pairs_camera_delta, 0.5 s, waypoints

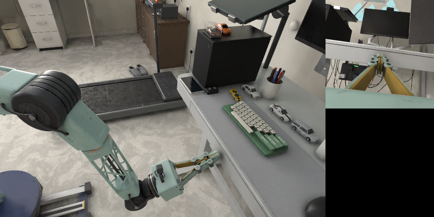R 196 184 747, 90 -44 -2, 28 62 -73, 0. Base. Camera 1421, 2 -77 -64

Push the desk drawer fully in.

position x=+4 y=-1 z=+1 rotation rx=+0.0 ry=+0.1 rz=-0.1
